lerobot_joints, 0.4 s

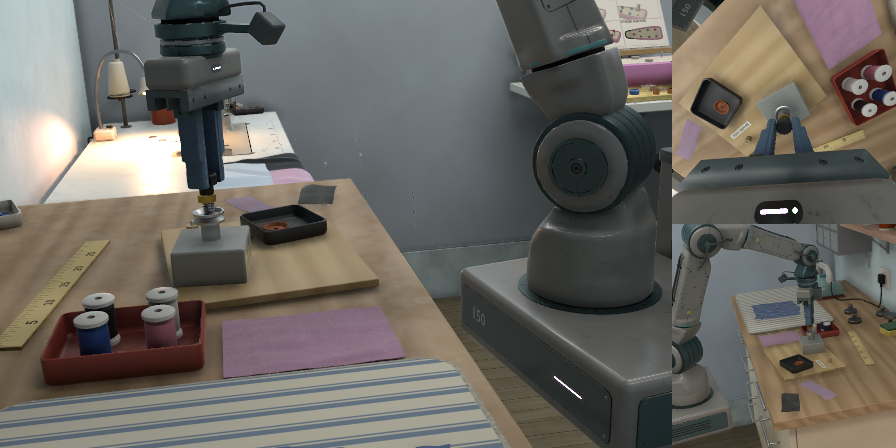R joints 52 18 57 105 -16 67 50, 499 -33 119, 0 0 -100, 63 78 0, 22. Torso joints 442. Camera 609 788 310, -28 -91 -30, -95 30 -5
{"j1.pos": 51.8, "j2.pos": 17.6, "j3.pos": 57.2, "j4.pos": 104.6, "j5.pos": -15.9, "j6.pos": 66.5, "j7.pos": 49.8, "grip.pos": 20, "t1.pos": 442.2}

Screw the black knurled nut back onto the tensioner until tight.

{"j1.pos": 49.1, "j2.pos": 17.2, "j3.pos": 54.1, "j4.pos": 104.6, "j5.pos": -15.6, "j6.pos": 66.4, "j7.pos": 59.4, "grip.pos": 14, "t1.pos": 441.9}
